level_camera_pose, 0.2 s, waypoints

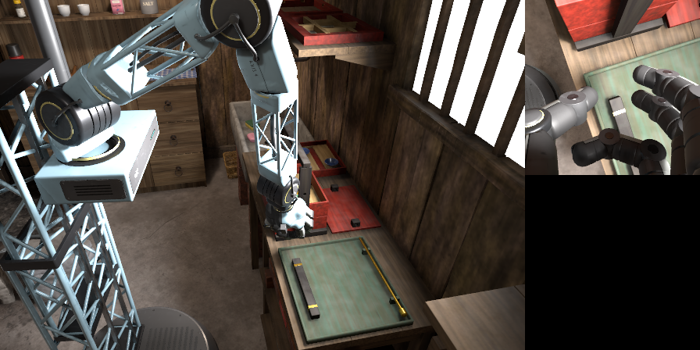R 82 793 871, 17 90 40, 98 -11 -18, 39, tips 0 -29 176, 30 31 178, 0 33 178, -30 -25 126. Base. Camera 937, -1 56 83, 100 1 0
R520698468517590540598489482039t500500500i500500500m500500500r500500500 B500500500

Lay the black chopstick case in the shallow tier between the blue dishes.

R524703460516592535598488486038m500499500r500500501
